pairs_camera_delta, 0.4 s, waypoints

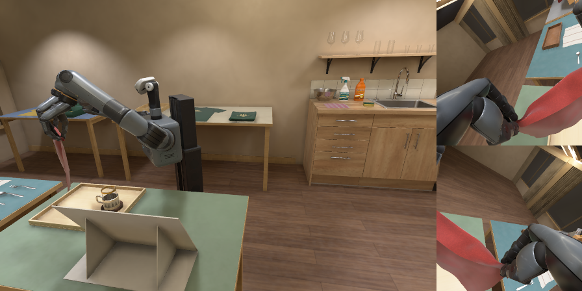R -756 -88 1126, 2 93 36, -79 23 -56, 0, tips 16 34 125, 24 48 124, 6 49 126, -13 47 121. L -625 -36 965, 2 94 35, 79 -23 56, 0, tips 17 -30 123, 23 -45 123, 6 -46 124, -13 -48 121. Base. Camera 704, -3 -93 -36

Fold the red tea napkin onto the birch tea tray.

R: position x=+2 y=+0 z=+0 rotation rx=-0.3 ry=-0.3 rz=-0.1 thumb thumb_x=+2 thumb_y=+12 thumb_z=-4 index index_x=+0 index_y=-4 index_z=-1 middle middle_x=+0 middle_y=-3 middle_z=-2 ring ring_x=+0 ring_y=+0 ring_z=+0 | L: position x=+4 y=+0 z=+0 rotation rx=-0.2 ry=+0.3 rz=+0.5 thumb thumb_x=+1 thumb_y=-4 thumb_z=+0 index index_x=+0 index_y=+3 index_z=+0 middle middle_x=+0 middle_y=+0 middle_z=+0 ring ring_x=+0 ring_y=+0 ring_z=+0 | base forward=+14 left=+0 turn_left=-2.3
